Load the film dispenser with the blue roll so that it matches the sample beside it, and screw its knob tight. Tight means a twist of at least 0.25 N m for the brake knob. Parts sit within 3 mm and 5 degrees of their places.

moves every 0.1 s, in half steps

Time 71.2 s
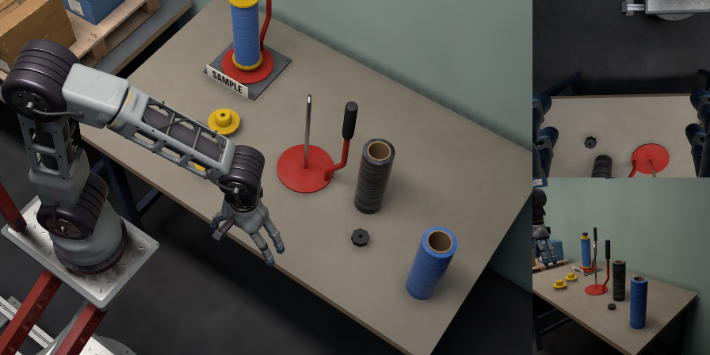C558 R486834418499600500418499558126t518426647i518574647m482574647r482426647e405725433

hold
R497506512498504500500t500504500i500496500m500496500r500504500
R489514531494510497500t500507500i500495500m500495500r500505500
R479526558491516493500t500505500
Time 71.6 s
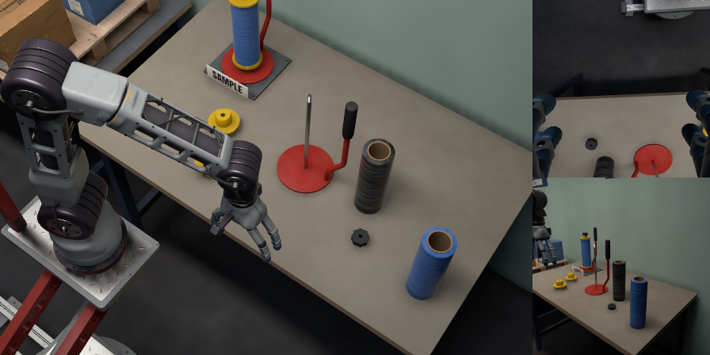C558 R485836422500600497421502561122t518432647i518569647m482569647r482431647e404725434

R471536582489524489500t500503500i500496500m500496500r500504500
R463546601489530487500t500502500i500496500m500496500r500504500
R458550609489534485500t500502500i500496500m500496500r500504500
R456550610491534485500i500500499m500500499r500500499
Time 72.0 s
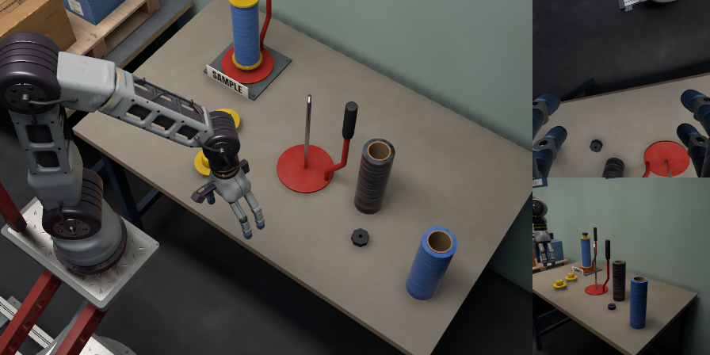C558 R477845442509599488436515576114t518435647i518564647m482564647r482436647e398725437

R456550607495532484500t500506502i500490502m500490502r500510502
R459550603497530484500t500500499i500499500m500499500r500501500
R459550601499528484500t500501500i500497501m500497501r500503501
R459550601501528484500t500498499i500504499m500504499r500496499
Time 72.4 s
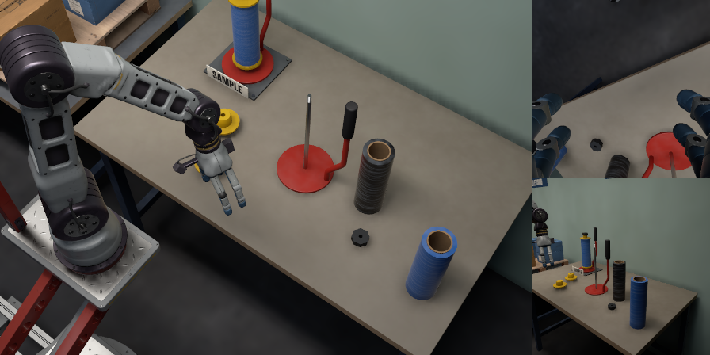C558 R470854460516597482453523585109t518436647i518561648m482561648r482439648e400725441

R457548597503526484500
R457548597505526484500
R455548594506526482500
R453550594506526482500
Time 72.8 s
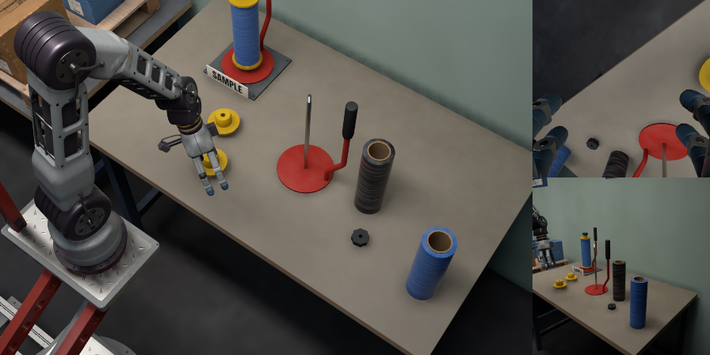C558 R460864481526595480474526593112t518436647i518564647m482564647r482436647e406727452

R451552594508524481500
R449554594510524481500
R448554590510526479500
R448556588510528475500
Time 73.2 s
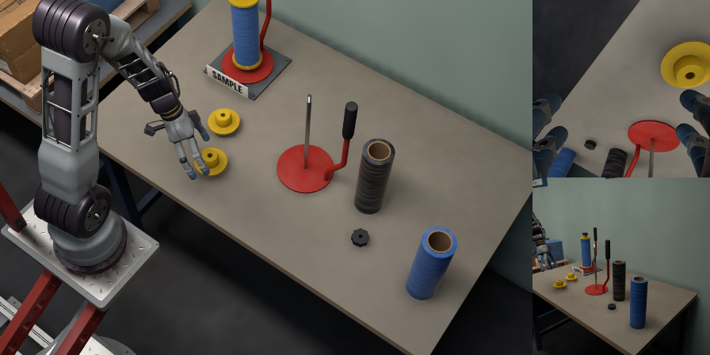C558 R449875499536591479495524597112t518436647i518564647m482564647r482436647e409732471

R448558586513528471500
R448560586515528469500
R450560582517528465500
R457558574519526466500
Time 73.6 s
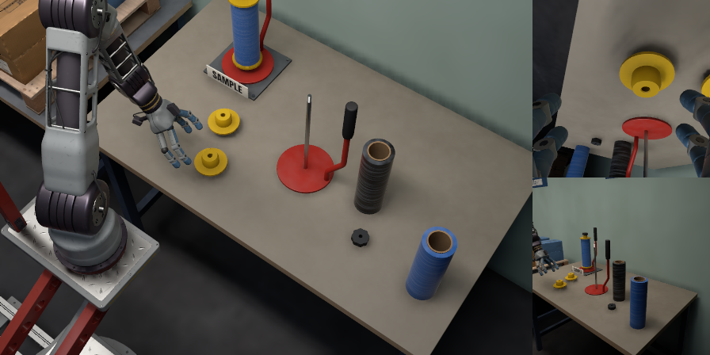C558 R441885514550584479515515598112t518436647i518564647m482564647r482436647e403743495

R466552561521520470500
R482542539516514477500
R500534518511508487500
R510524505
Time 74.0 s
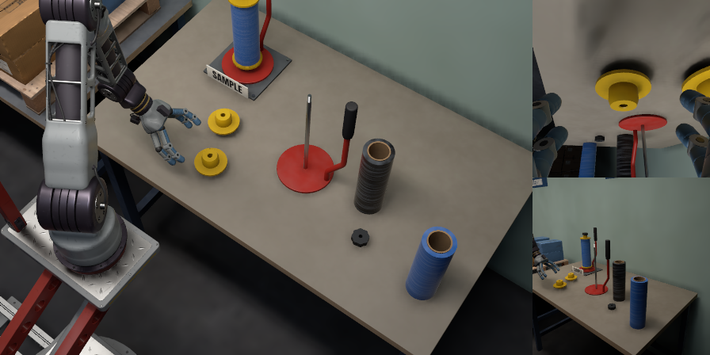C558 R437895523562577482528500596112t518436647i518564647m482564647r482436647e397754510

R506512501502500498500
hold
hold
hold
R512520499
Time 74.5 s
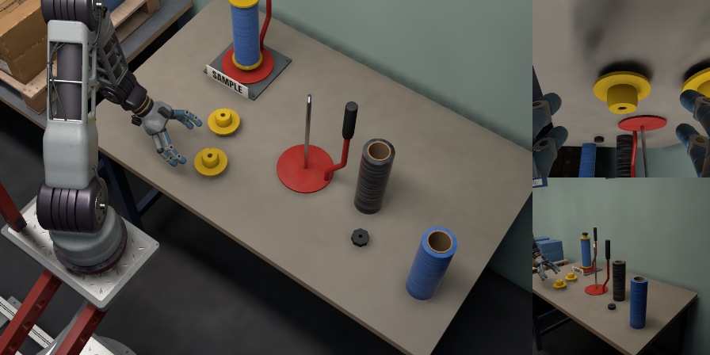C558 R438896523562576483527500596112t518436647i518564647m482564647r482436647e397756511

R526540496
R541558492
R545558488
R541554488
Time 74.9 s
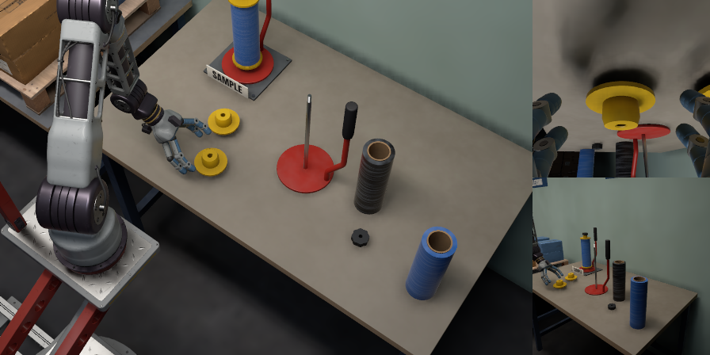C558 R445906521562576482527500596112t518436647i518564647m482564647r482436647e404764518

R533542491
R518524496
hold
hold
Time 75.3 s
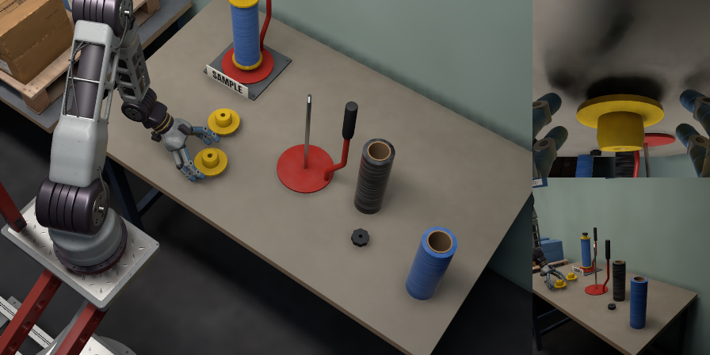C558 R449911520562577483527500596112t518436647i518564647m482564647r482436647e409769521

Rm500494500r500506500
Rm500484503r500516503
Rm500484502r500516502
Rm500484501r500516501
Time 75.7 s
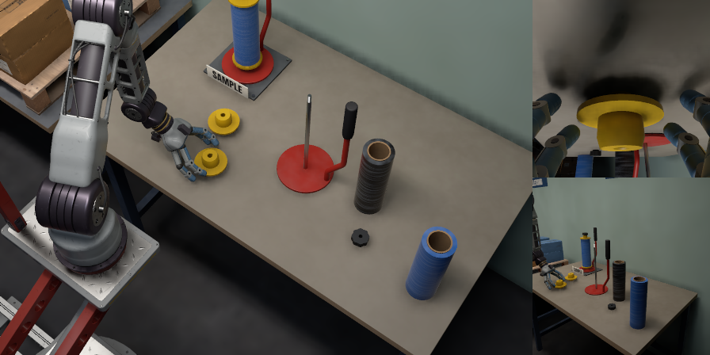C558 R449911520562577483527500596112t518435647i518564647m482549649r482451649e409769521

Rm500484500r500516500
Rm500484500r500516500
Rm500484499r500516499
Rm500485499r500515499
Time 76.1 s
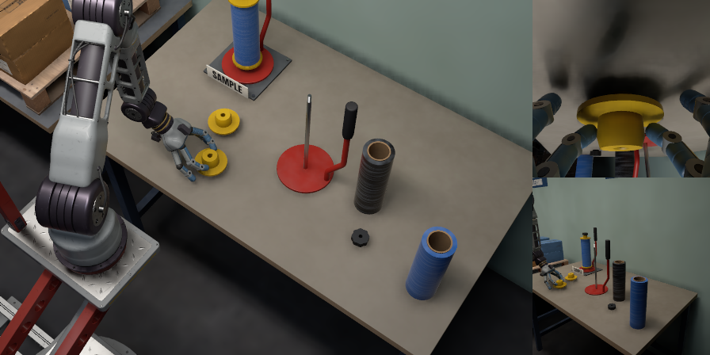C558 R449911520562577483527500596112t518436647i518564647m482533649r482467649e409769521

Rm500486498r500514498
Rm500486497r500515497
Rm500485497
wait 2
R500478500r500515497
R502452500
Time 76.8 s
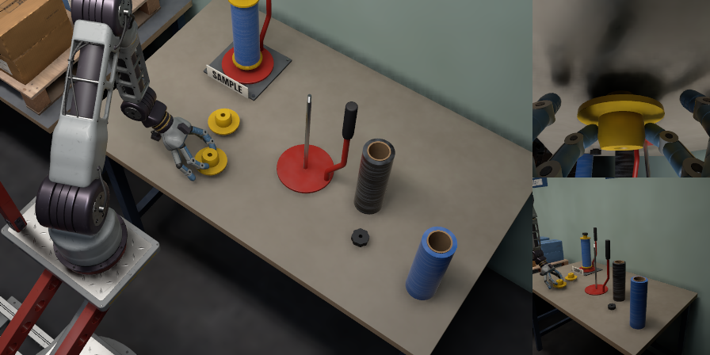C558 R449909520562577483527500596112t518435647i518564647m482529649r482470649e408768520

R514418501
R528396504
R546376504
R560372505500502500500
